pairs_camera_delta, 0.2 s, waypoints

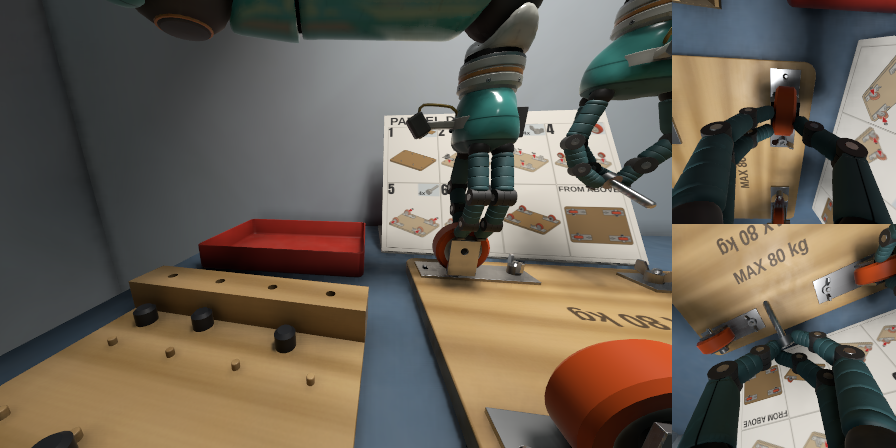R 330 -58 270, 0 97 25, -88 -12 46, 0, tips 0 -11 145, 12 15 146, -12 -4 142. L 166 -1 286, 0 96 26, 14 -26 95, 19, tips 0 18 145, 12 -18 146, -12 -19 146. Base. Camera 159, 0 -97 -25

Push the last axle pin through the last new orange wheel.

R: position x=+0 y=+0 z=+0 thumb thumb_x=+0 thumb_y=+15 thumb_z=-7 index index_x=+0 index_y=-22 index_z=-11 middle middle_x=+0 middle_y=-4 middle_z=-3 | L: position x=+0 y=+0 z=-1 rotation rx=+0.0 ry=+0.1 rz=+0.0 grip=-15 thumb thumb_x=+0 thumb_y=-3 thumb_z=-1 index index_x=+0 index_y=+3 index_z=+0 middle middle_x=+0 middle_y=+3 middle_z=-1
